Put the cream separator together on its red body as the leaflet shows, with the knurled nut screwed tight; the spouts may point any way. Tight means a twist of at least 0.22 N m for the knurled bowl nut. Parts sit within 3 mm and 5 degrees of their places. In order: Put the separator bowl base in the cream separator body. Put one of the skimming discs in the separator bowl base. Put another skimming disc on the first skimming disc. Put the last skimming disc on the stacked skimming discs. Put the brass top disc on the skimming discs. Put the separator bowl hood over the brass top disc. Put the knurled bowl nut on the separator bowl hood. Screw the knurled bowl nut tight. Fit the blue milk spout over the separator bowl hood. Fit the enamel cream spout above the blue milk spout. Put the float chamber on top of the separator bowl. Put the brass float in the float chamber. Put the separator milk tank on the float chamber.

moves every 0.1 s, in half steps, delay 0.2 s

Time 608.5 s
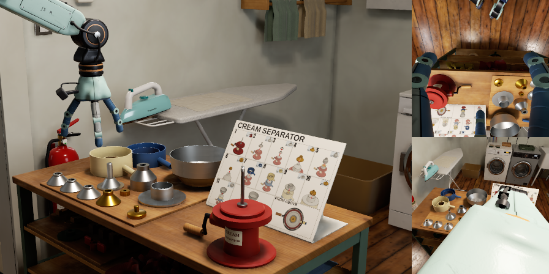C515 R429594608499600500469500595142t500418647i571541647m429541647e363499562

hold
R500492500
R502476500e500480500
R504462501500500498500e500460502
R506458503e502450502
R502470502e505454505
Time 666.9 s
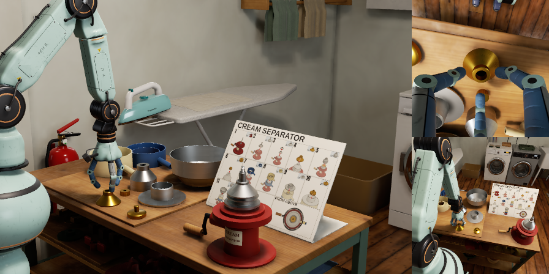C515 R419662701500600500458500591051t500466647i530517647m471516647e405515687

R500510500t500505500i496497500m505497500
Rt500505500i496498500m505497500
Rt500505500i495498500m505497500
Rt500505500i495498500m506497499
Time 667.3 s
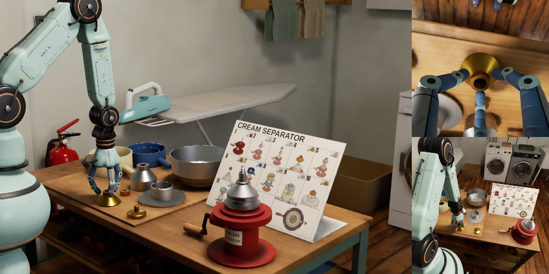C515 R419666700500600500458500591040t500472647i525514647m477513647e407519689

Rt500505500i496498500m501499499
Rt500500499i496497500
Rt500503499i497498499m505497498
Rt500506497i493496497m510494496
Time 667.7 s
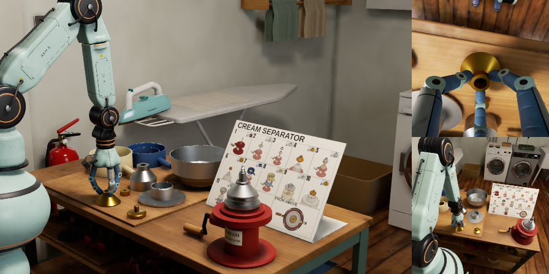C515 R419666700500600500458500591031t500477647i520512647m479512647e407519689

Rt500508497i492495496m512493495
Rt500508497
R500496498
R509480491m510494496
R525462480i492496496
R546452462
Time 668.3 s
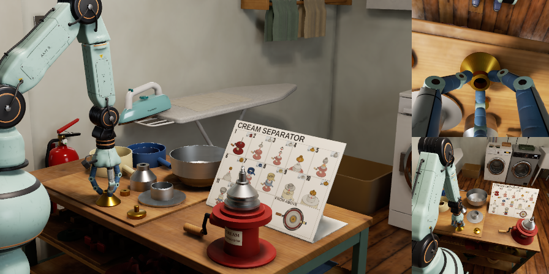C515 R419666700500600500458500591029t500477646i520511647m481511647e407518689

R567450447
R576450439t500509497i490495496m512493495
R576452437t500510496i488494495m513492494
R576452437i488494494
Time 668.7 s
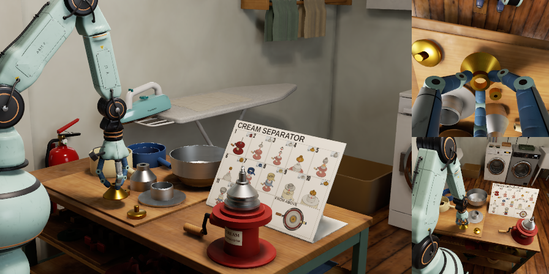C515 R428657693500600501458499591029t500477646i520511646m481511647e407511678

R576452437m513491493
R578452437
R576454439
R576452439
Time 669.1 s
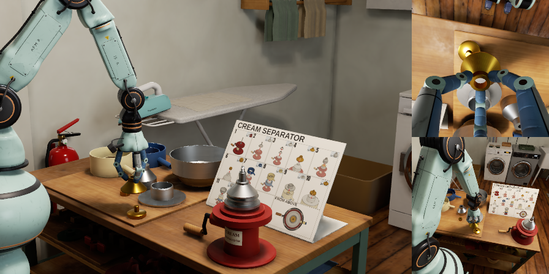C515 R445646679499600501458499591028t500478646i519511646m481511647e407507665

R576452439
R576452439
R576452437
R576454437
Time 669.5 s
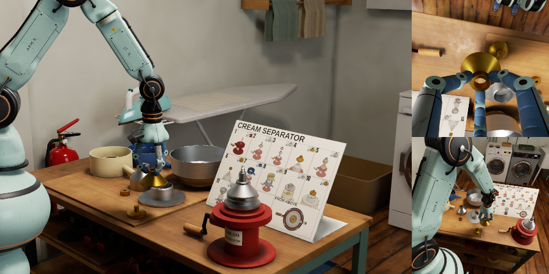C515 R462636665499600501458498591028t500478646i519511646m481511647e409505656

R576454439
R576454439
R576454439
R574454438498500500500
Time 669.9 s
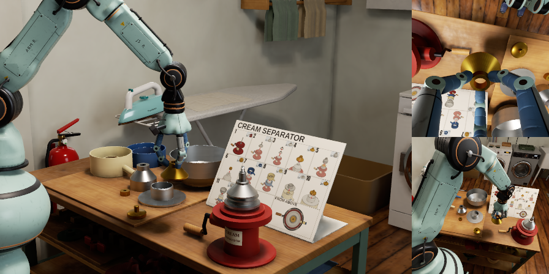C515 R479625651499600501458498591028t500478646i519511646m481511647e413507649

R576452439
R576454439
R576456439
R576456439
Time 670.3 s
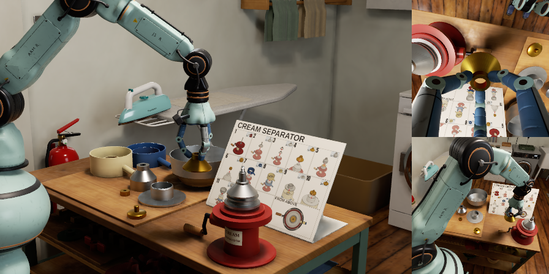C515 R495615637499600501458499591028t500478646i519511646m481511647e419512643

R576460439
R574470440
R567484447
R546500462
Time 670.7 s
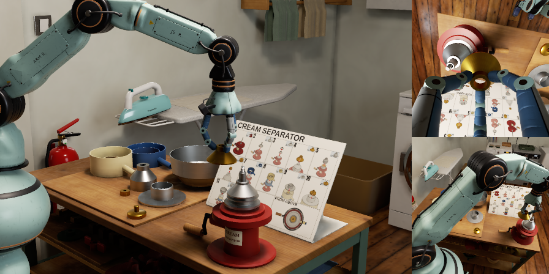C515 R512605623499600501458499591028t500478646i519511646m481511647e430523636

R525510480
R511506492
hold
hold
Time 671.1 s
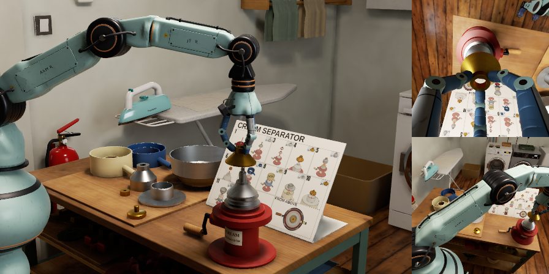C515 R523605614499600501458499591028t500478646i519511646m481511647e438536630

R500498500
R500502500
R502520502498500498500
R502538502497500495500
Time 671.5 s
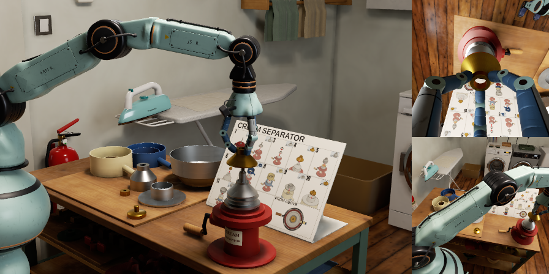C515 R523605614499600501458499591028t500478646i519511646m481511647e438537630

R502548502
R500548502t500510496i489493495m514493493
R500544500
R500538500
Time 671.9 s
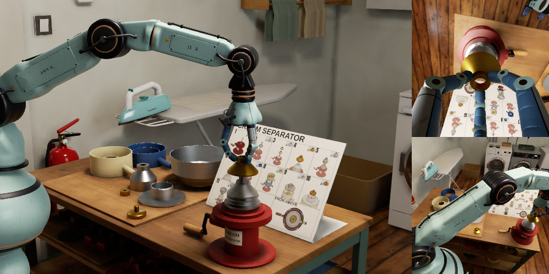C515 R523612614501600499458501591028t500478646i519511646m481511647e439537631

R500534500
R500528500
R500516500
hold
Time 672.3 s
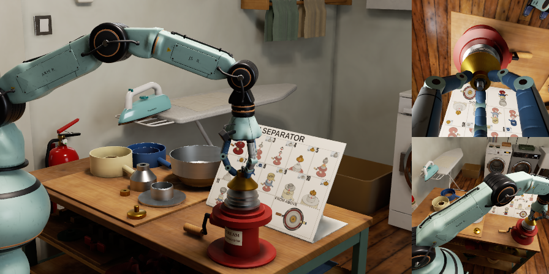C515 R524621614501600499458501591028t500478646i520511646m482511647e440539631

Ri488494495m512491494
hold
R500502500t500508497i491496496m509493496
Rt500503499i497499499m503498499
Rt500499500i501500500m499501500
Rt500497500i503501500m498502500
Rt500495500i504502500m496502500
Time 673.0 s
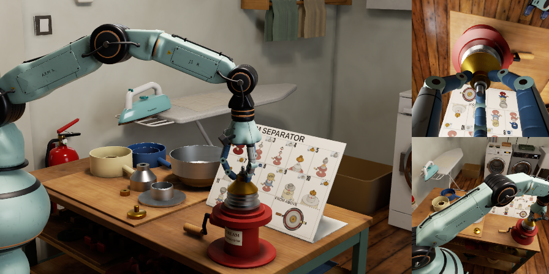C515 R523623614501600499458501591029t500477647i520511646m481511647e440540631

Rt500483500i515509500m484509500
Rt500483500m484509500
Rt500488500i511507500
hold
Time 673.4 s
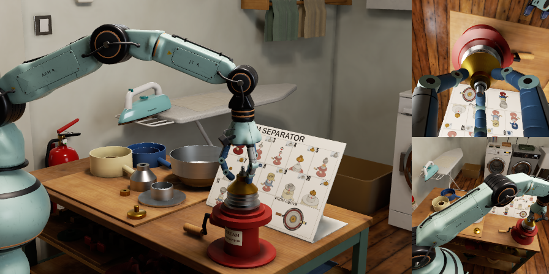C515 R523624614501600499458501591050t500466647i529516647m472516647e440540631

Rm498501500
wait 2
R500496500
R500476500
R497454504
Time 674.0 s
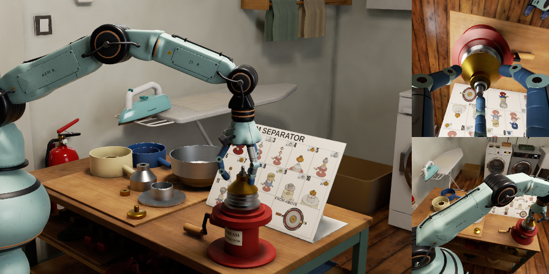C515 R523624614501600499458501591068t500458647i536521646m464522647e440540631

R490434515500498500500
R479428529500494502500
R466452553500490502500
R452486578500486500500
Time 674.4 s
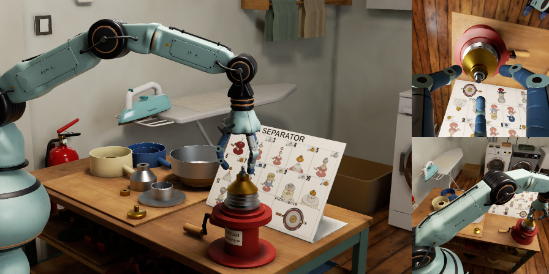C515 R523614616501600499457501590068t500458647i536521646m464521647e438535632

R445508585500484500500
R442518586502484502500
R443524584502486502500
R445526585500486502500
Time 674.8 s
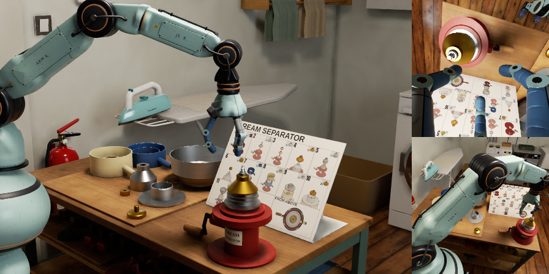C515 R513609631502600499448502586068t500458647i536521646m464521647e429522640

R445526585500484500500
R445528585502484500500
R445528583502486502500
R447530583500486502500
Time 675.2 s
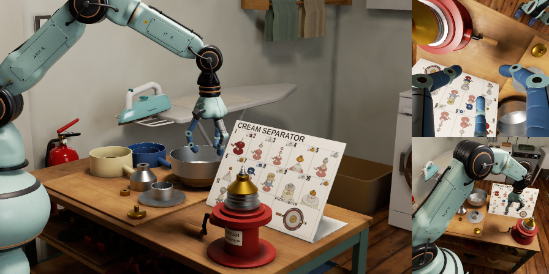C515 R501615650501600499439502579068t500458647i536521646m464521647e422515649

R447530583500484500500
R445530583502484500500
R443530582502486502500
R445528583502486502500
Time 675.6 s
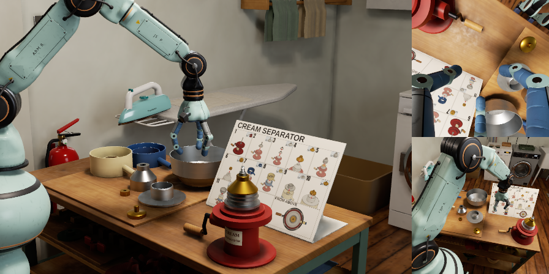C515 R489621668501600499430502572068t500458647i536521646m464521647e417511657

R445528583502484500500
R445530583500484500500
R445530585500486500500
R447528583502486502500
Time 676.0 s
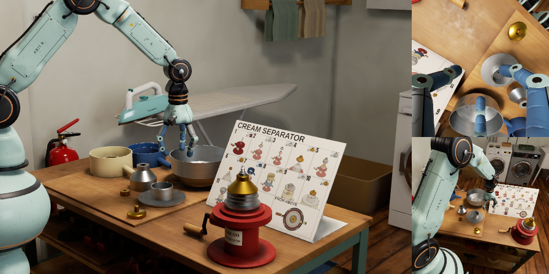C515 R477628686501600500422501563068t500458647i536521646m464521647e413510665

R447528583502484502500
R445530583502484500500
R445530583502486500500
R445530583502486500500
